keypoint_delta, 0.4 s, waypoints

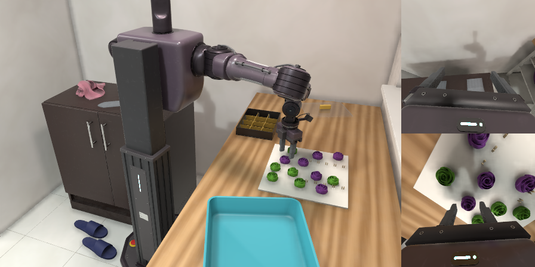R 346 751 1195, 0 100 0, 41 0 -91, 54. L -175 575 1886, 22 66 72, 88 18 -44, 110. Base. Camera 809, -1 48 88, 100 2 0

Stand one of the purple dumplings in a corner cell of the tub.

R499529502502499495497499502 L500500501500500498500501498 B500500500
